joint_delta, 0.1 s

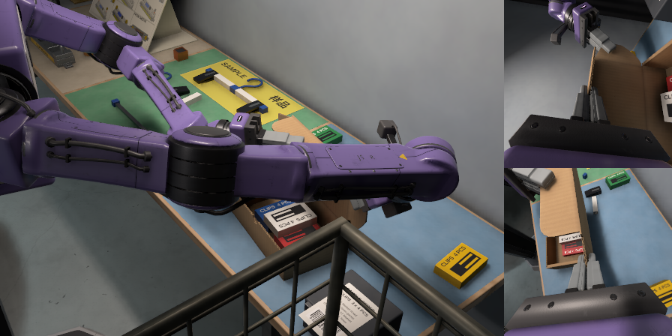R joints 93 41 65 46 119 97 -132, 619 -303 965, -6 64 -76, 99 10 0, 6. L joints 59 13 88 92 -56 54 -4, 558 -164 1005, 81 -59 5, 7 1 -100, 6. Torso joints 786. Base. Camera 149 -969 1632, 29 74 -60, 93 -36 1

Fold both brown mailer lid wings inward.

R500499500500500503499499 L477481481439331516561499 B500500500
